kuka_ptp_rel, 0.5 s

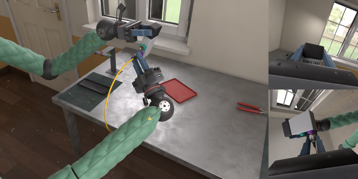R joints 44 12 -34 75 -26 74 32, 846 47 1203, -30 77 57, -55 35 -76, 20. L joints 37 23 -24 108 -139 30 6, 910 86 1290, 78 -60 17, -62 -78 8, 60. Torso joints 792. Camera 732 -643 1578, 12 79 -60, 99 -15 0

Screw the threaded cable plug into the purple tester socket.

R: PTP_REL {A1 0.12, A2 -0.30, A3 0.08, A4 -0.51, A5 0.10, A6 0.43, A7 -0.37}
R: GRIP(30.6)
L: GRIP(49.8)
